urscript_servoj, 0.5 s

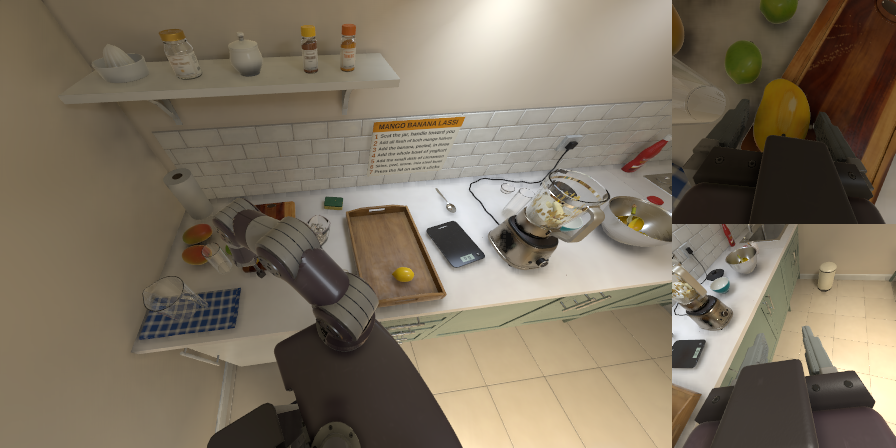R joints 27 -7 34 120 -46 -35 27, 488 -307 1301, 88 0 -47, 0 -100 0, 51. L joints 117 55 36 74 -38 -25 15, -118 674 950, -1 61 -79, 100 3 1, 94. Torso joints 907. Base. Head 62 52. Camera -25 68 1776, 29 55 -79, 88 -47 0
servoj([0.4772, -0.1243, 0.5964, 2.0873, -0.8004, -0.6029, 0.4675]) # right
rq_move(118) # right
servoj([2.0374, 0.9678, 0.6278, 1.2953, -0.6646, -0.4448, 0.2618]) # left
rq_move(0) # left
set_torso([0.907])
set_base([0.000, 0.000, 0.0000])
set_head([1.0852, 0.9038])

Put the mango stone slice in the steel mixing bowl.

servoj([0.4768, -0.1244, 0.5968, 2.0871, -0.7995, -0.6027, 0.4669]) # right
servoj([2.0378, 0.9675, 0.6280, 1.2962, -0.6648, -0.4444, 0.2616]) # left
rq_move(35) # left
set_head([1.0840, 0.9040])
